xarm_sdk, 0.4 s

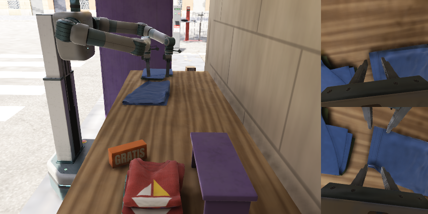R 502 229 81, 8 -9 -99, 8 -99 9, 50. L 650 245 76, -5 -9 -99, 2 -100 9, 52. Base. Camera 683 -1667 593, -4 92 -38, 100 5 1
right.set_servo_cartesian([501.7, 229.2, 80.8, 174.7, -4.4, 4.9])
right.set_gripper_position(333)
left.set_servo_cartesian([649.6, 244.6, 75.8, 174.9, 3.0, 0.8])
left.set_gripper_position(346)
base.move(0.0, 0.0, 0.0)

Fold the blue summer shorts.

right.set_servo_cartesian([504.7, 239.7, 70.9, 174.8, -5.1, 2.1])
left.set_servo_cartesian([648.3, 243.7, 72.7, 174.9, 3.0, 0.8])
